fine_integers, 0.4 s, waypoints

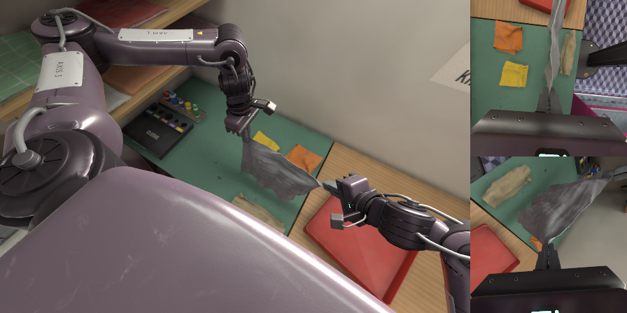R 425 -64 333, 43 51 -74, 36 65 66, 2. L 430 217 337, 1 -20 -98, -100 -4 0, 2. Base. Head 35 59. Camera 111 39 837, 42 29 -86, 57 -82 0
42528,-6358,33303,7353,25829,9439,163,42974,21693,33669,21539,-20782,2254,192,0,0,0,6076,10366

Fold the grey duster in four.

40673,-7522,33211,8894,25320,9335,0,41072,20463,33586,21504,-20755,2369,0,0,2,3,6076,10366
